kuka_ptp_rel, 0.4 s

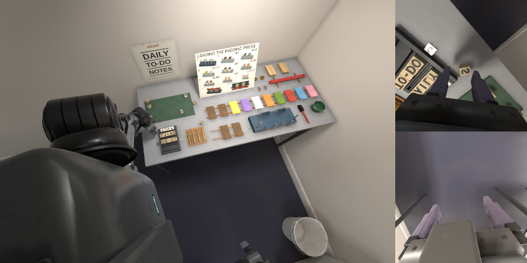R joints -23 13 -13 121 54 -99 -36, 275 -281 971, 0 0 -100, 0 -100 0, 94. L joints -17 -13 77 96 -52 -73 -2, 61 498 852, 0 0 -100, -40 92 0, 46. Torso joints 647. Base. Head 66 69. Camera 183 51 1754, 15 33 -93, 91 -41 0

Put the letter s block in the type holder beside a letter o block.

R: PTP_REL {A1 -0.01, A2 -0.06, A3 0.04, A4 -0.05, A5 0.01, A6 0.05, A7 -0.08}
L: PTP_REL {A1 2.73, A2 -0.02, A3 3.67, A4 -1.01, A5 2.01, A6 -1.26, A7 14.45}
